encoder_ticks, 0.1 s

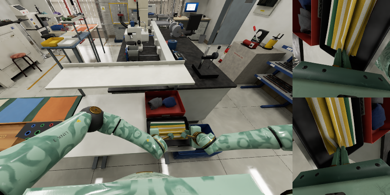R joints 61 60 -121 116 9 -60 36, 358 -284 57, 58 5 -81, 81 -3 58, 3. L joints 64 -6 -123 89 51 -93 61, 357 -64 59, 59 -4 -81, -81 -2 -59, 3. Torso joints 450. Base. Head -3 48. Camera 112 -4 686, 67 -3 -74, -5 -100 0
2740,2727,676,3367,2154,1367,2463,3,2781,1982,644,3061,2632,987,2746,3,450,0,0,2048,2015,2593

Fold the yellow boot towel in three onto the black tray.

2744,2730,677,3371,2160,1366,2459,5,2787,1986,649,3067,2640,990,2740,6,450,0,0,2048,2013,2594
